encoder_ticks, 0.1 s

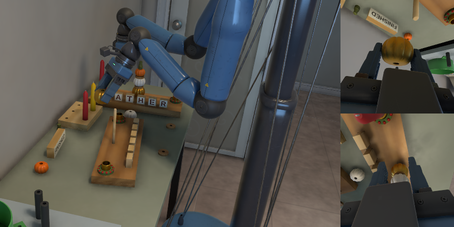R joints 10 14 93 0 -108 -10, 513 -292 152, 0 0 -100, 0 -100 0, 41. L joints -28 -3 121 -29 -102 -126, 455 141 221, 43 32 -85, -60 80 0, 56. Torso joints 792. Base. Camera 61 1308 803, 12 -88 -46, -98 -19 11
2162,2212,3110,2049,820,1933,41,1735,2014,3430,1716,893,615,56,792,0,0,2048

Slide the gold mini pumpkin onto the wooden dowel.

2162,2211,3112,2049,820,1933,41,1701,1980,3461,1705,881,642,50,792,0,0,2048
